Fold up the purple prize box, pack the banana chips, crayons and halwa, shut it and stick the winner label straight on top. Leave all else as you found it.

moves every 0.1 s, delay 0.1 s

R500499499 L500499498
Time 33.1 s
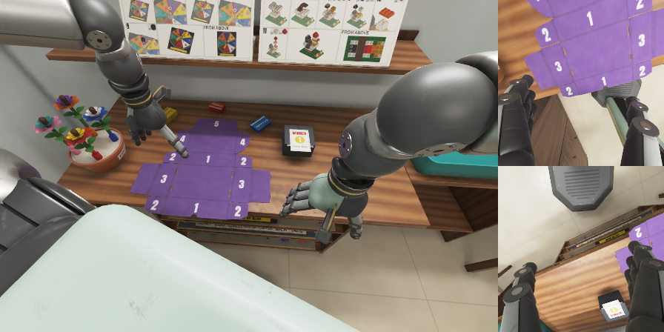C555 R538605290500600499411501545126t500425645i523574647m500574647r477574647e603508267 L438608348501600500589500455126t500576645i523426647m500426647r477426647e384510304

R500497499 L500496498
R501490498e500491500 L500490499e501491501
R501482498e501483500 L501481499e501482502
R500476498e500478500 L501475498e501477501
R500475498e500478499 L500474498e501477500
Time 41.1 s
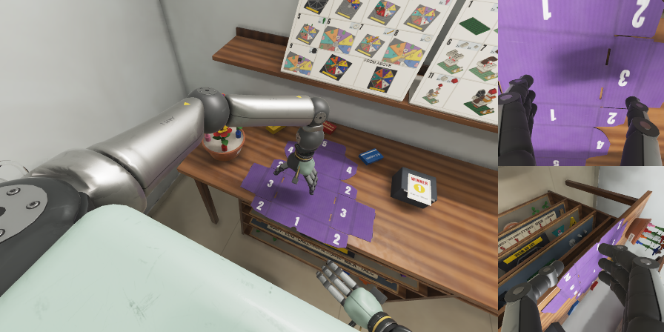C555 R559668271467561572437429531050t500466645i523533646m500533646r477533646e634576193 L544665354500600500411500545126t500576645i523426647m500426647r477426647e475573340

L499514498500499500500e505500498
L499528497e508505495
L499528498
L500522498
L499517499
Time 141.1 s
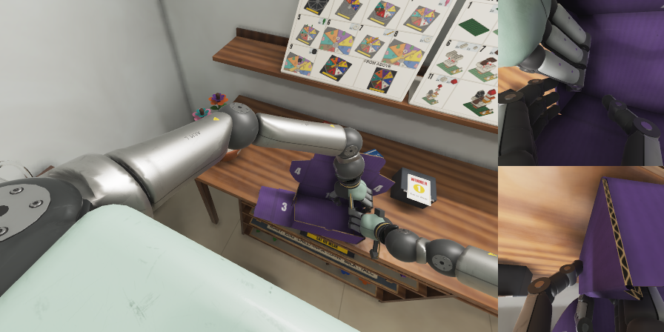C555 R600675319509578562401505509003t500496642i523521647m500517646r477513645e635570229 L590666329539592494412539528062t500540645i523459646m500461646r477462646e491577332

R498496500 L497512499i500508501
R498497500 L496513499i500509501m500503502
R498498500 L494514500
L493514500i500512500m500506501r500503500
R500499500 L493513500i500513499m500508500r500505500
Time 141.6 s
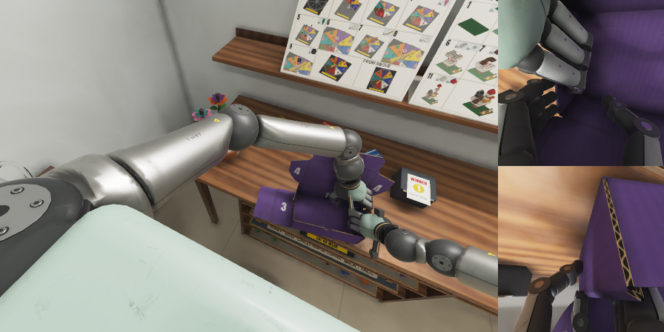C555 R599675319509578563400504509003t500496642i523521647m500517646r477514645e635570229 L590667329539592494412539528066t500540645i523456648m500457647r477458647e491578331

L494506500i500513499m500508500r500506500
Li500513498m500508499r500506500
L494503500i500514498m500508499r500506500
Li500514498m500509499
Li500514498m500508499r500506499
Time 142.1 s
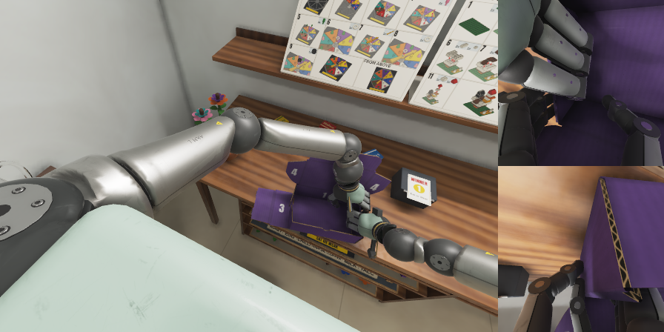C555 R597675319508577563400504508003t500497642i523521647m500518646r477515646e635570229 L590670328537593495411537528062t500540645i523459647m500460647r477461647e492579330

L496503500m500508499
Rm500486495r500489496 L500501499i500514498
L503499498
R505499497 L505497497m500506499
L501490498m500504499r500499500
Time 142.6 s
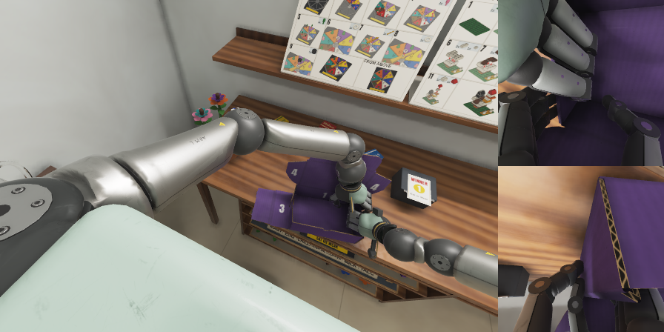C555 R598675319508577563400504508003t500497642i523521647m500518646r477515646e635570229 L592670328536593495411536528058t500540645i523464646m500465647r477465646e495578328

L493479501i500507499m500502499r500497500
L489477503i500505499m500500499r500496500
L491486503i500505499m500499500
Li500502500m500496501
Li500495501m500495501
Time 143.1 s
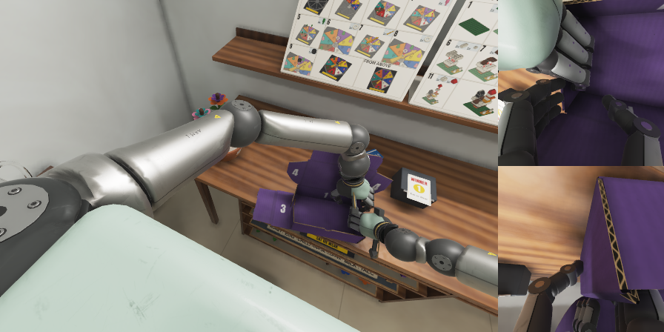C555 R599675319509577563400504509003t500497642i523521646m500518646r477515645e635570229 L590663328536593495411536528055t500540645i523471645m500467646r477463646e493575331

Li500492501
Li500492501
hold
Lm500499500
hold
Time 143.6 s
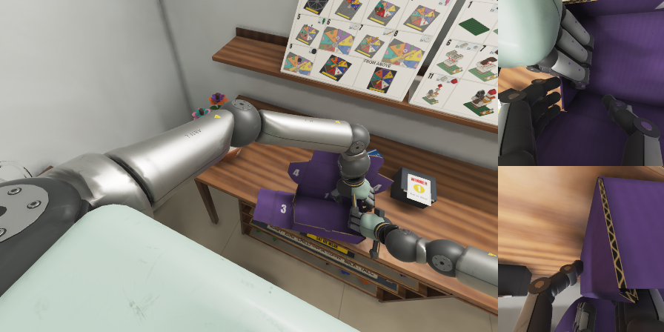C555 R599675319509578562400504509003t500497642i523521646m500517646r477514645e635570229 L590662328536593495411536528060t500540645i523463647m500463646r477462646e492575331

hold
L498500499500499500500
L497502498500497500500
L496503498500497500500
L497503498500497500500
L498503498
